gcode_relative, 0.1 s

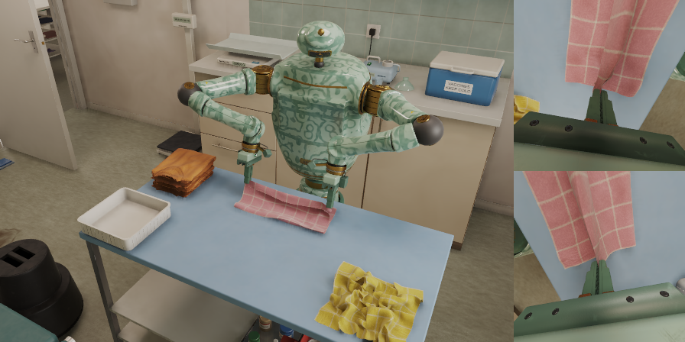R 371 -150 66, 22 0 -98, 98 1 22, 2. L 373 188 67, 22 0 -97, -97 -1 -22, 2. Base. Camera 1613 611 1001, -74 -43 -52, -49 87 -2

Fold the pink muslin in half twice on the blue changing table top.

T1 G91 G1 X-0.3 Y0.8 Z1.0 A0.2 B0.7 C0.0 S24.1
T2 G91 G1 X0.1 Y0.0 Z0.0 A0.2 B0.7 C0.0 S23.5
